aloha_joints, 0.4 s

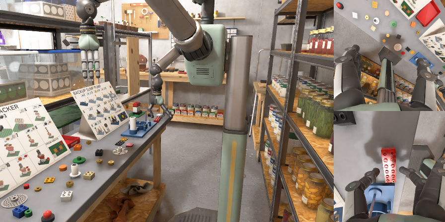R joints 90 56 -124 117 -60 -15 -38, 399 -292 37, 0 -1 -100, -100 -10 0, 45, tips 0 -32 145, 23 101 131, 0 31 146, -23 98 133. L joints 155 52 -143 107 -84 34 -108, 464 387 398, 0 -1 -100, 54 -84 0, 126, tips 0 76 145, 23 -74 147, 0 -74 147, -23 -74 147. Torso joints 812. Base. Camera -94 1280 502, 25 -93 -25, -96 -26 1
[2.702, 0.908, -2.502, 1.873, -1.463, 0.594, -1.881, 1.00, 0.000, 0.076, 0.145, 0.023, -0.074, 0.147, 0.000, -0.074, 0.147, -0.023, -0.074, 0.147, 1.575, 0.972, -2.156, 2.047, -1.047, -0.258, -0.664, 0.36, 0.000, -0.032, 0.145, 0.023, 0.101, 0.131, 0.000, 0.031, 0.146, -0.023, 0.098, 0.133, 0.812, 0.000, 0.000, 0.000]

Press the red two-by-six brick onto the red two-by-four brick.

[2.702, 0.909, -2.502, 1.873, -1.463, 0.594, -1.881, 1.00, 0.000, 0.076, 0.145, 0.023, -0.074, 0.147, 0.000, -0.074, 0.147, -0.023, -0.074, 0.147, 1.549, 0.962, -2.160, 2.027, -1.023, -0.272, -0.676, 0.17, 0.000, -0.019, 0.143, 0.023, 0.100, 0.131, 0.000, 0.012, 0.142, -0.023, 0.100, 0.131, 0.812, 0.000, 0.000, 0.000]
